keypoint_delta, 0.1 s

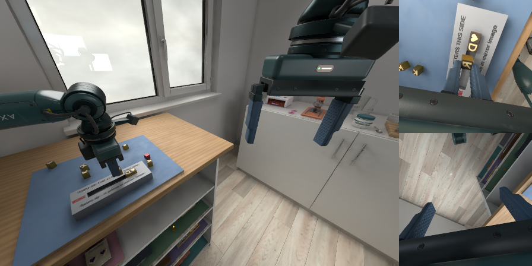R 149 115 198, 0 100 0, -100 0 6, 110. L -247 277 288, -11 99 13, 67 17 -72, 17. Base. Camera 358, 0 48 88, 100 0 0

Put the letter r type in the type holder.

L501503500495499506505501494 B500500500
